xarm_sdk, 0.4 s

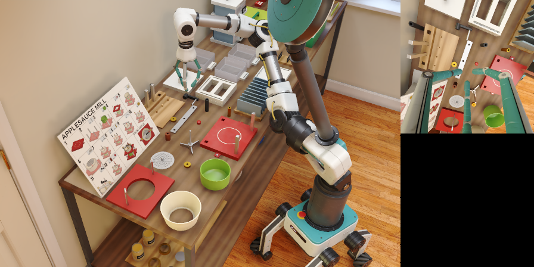R 418 -567 978, -1 1 -100, -33 94 2, 30, tips 0 -21 200, 18 11 200, -19 11 200. Base. Camera 1173 737 2119, -39 -61 -69, -85 53 0
arm.set_servo_cartesian([418.1, -567.1, 978.4, 179.1, -0.2, -160.5])
arm.set_gripper_position(145)
arm.move_thumb(0.0, -21.4, 199.6)
arm.move_index(18.2, 10.8, 199.5)
arm.move_middle(-18.7, 10.6, 199.9)
base.move(0.0, 0.0, 0.0)

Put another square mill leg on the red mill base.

arm.set_servo_cartesian([493.2, -666.3, 964.2, 180.2, -0.4, -164.5])
arm.set_gripper_position(143)
arm.move_thumb(0.0, -20.9, 199.5)
arm.move_index(18.0, 10.2, 199.5)
arm.move_middle(-18.7, 10.7, 199.8)
base.move(-0.1, -0.1, 0.0)
